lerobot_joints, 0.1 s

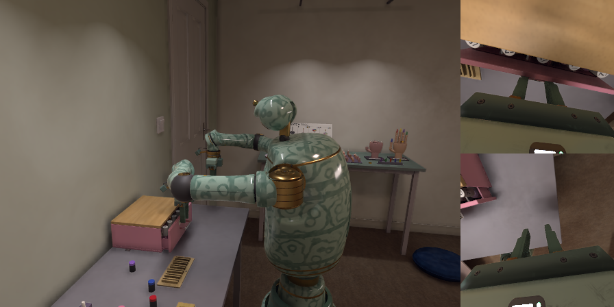R joints 91 67 -73 119 132 -122 -88, 440 -312 170, 1 1 -100, 1 -100 -1, 31. L joints 97 3 -95 78 119 -102 -72, 500 -42 87, -1 1 -100, 1 -100 -1, 32. Torso joints 252. Base. Camera 97 1113 661, 17 -96 -23, -98 -18 1
{"right_j1.pos": 91.4, "right_j2.pos": 66.9, "right_j3.pos": -72.7, "right_j4.pos": 118.7, "right_j5.pos": 131.9, "right_j6.pos": -121.6, "right_j7.pos": -87.7, "right_grip.pos": 28, "left_j1.pos": 97.2, "left_j2.pos": 2.5, "left_j3.pos": -94.8, "left_j4.pos": 77.8, "left_j5.pos": 119.1, "left_j6.pos": -102.4, "left_j7.pos": -71.9, "left_grip.pos": 29, "t1.pos": 252.3, "forward.pos": 0.0, "left.pos": 0.0, "turn_left.pos": 0.0}

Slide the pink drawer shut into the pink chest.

{"right_j1.pos": 91.2, "right_j2.pos": 66.7, "right_j3.pos": -72.7, "right_j4.pos": 118.3, "right_j5.pos": 131.8, "right_j6.pos": -121.6, "right_j7.pos": -88.1, "right_grip.pos": 28, "left_j1.pos": 96.6, "left_j2.pos": 1.4, "left_j3.pos": -94.0, "left_j4.pos": 72.9, "left_j5.pos": 118.3, "left_j6.pos": -102.6, "left_j7.pos": -75.2, "left_grip.pos": 29, "t1.pos": 252.2, "forward.pos": -0.1, "left.pos": 0.0, "turn_left.pos": 0.0}
